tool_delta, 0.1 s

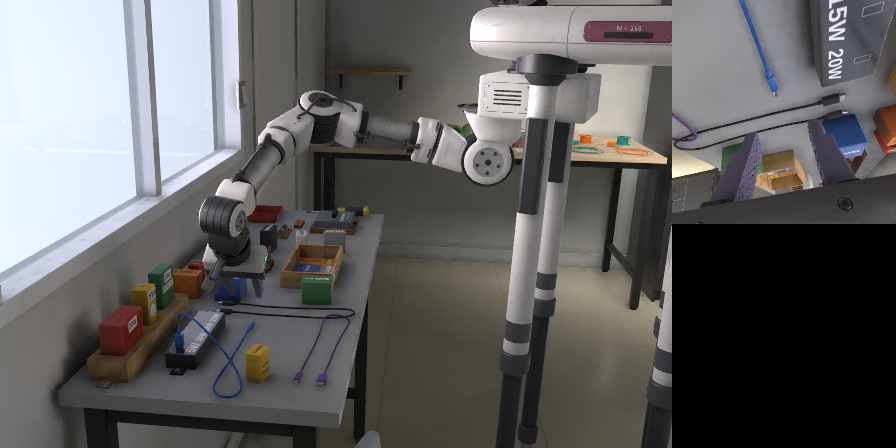R -171 491 1244, 8 82 57, -99 -1 16, 44. Base. Camera 1400, 0 27 96, 100 -1 0

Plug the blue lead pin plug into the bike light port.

R504496515500485500500 B500500500
